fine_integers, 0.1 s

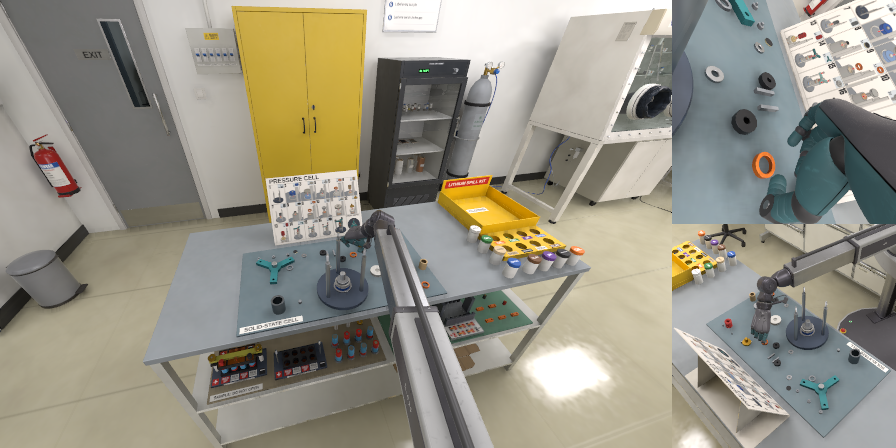R 892 146 38, 16 -7 -98, 48 88 2, 19, tips 16 22 105, 17 74 105, 6 36 86, -9 31 78, -18 32 70. Base. Camera 43 176 757, 82 4 -57, 5 -100 0
89229,14575,3783,7361,28720,-354,1851,1645,2184,10499,1674,7437,10473,635,3633,8628,-862,3140,7804,-1805,3180,6993,0,0,0

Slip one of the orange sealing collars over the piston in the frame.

89328,14553,2645,7321,28733,-370,2032,1642,2007,10534,1655,7460,10500,634,3637,8726,-899,3121,7727,-1767,3204,7039,1,0,0
